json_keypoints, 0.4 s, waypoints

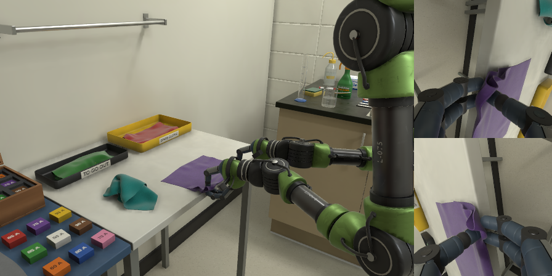R 491 -80 11, 71 0 -71, -71 9 -70, 0, tips 0 -8 141, 12 5 143, -12 7 144. L 493 107 11, 70 -1 -71, 71 8 70, 0, tips 0 7 141, 12 -7 143, -12 -7 144. Base. Camera -14 890 549, 51 -77 -37, -83 -56 2
{"right": {"points": [406.3, -79.7, 95.8, 498.1, -80.8, 17.8, 483.9, -79.1, 3.8], "thumb": [0.0, -7.7, 141.1], "index": [11.5, 5.4, 142.9], "middle": [-11.5, 6.9, 143.5]}, "left": {"points": [408.2, 108.8, 96.3, 499.8, 108.2, 18.2, 485.6, 106.6, 4.2], "thumb": [0.0, 6.9, 140.6], "index": [11.5, -6.7, 143.3], "middle": [-11.5, -6.9, 143.6]}, "base": [0.0, 0.0, 0.000]}

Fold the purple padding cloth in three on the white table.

{"right": {"points": [389.2, -79.7, 99.8, 480.0, -81.1, 20.8, 465.3, -79.2, 6.5], "thumb": [0.0, 12.3, 129.7], "index": [11.5, -9.6, 135.7], "middle": [-11.5, -9.0, 136.1]}, "left": {"points": [390.4, 109.2, 99.2, 481.8, 108.7, 20.8, 467.6, 107.1, 6.8], "thumb": [0.0, -11.8, 129.0], "index": [11.5, 9.0, 135.8], "middle": [-11.5, 9.9, 135.3]}, "base": [0.2, -0.8, 0.000]}
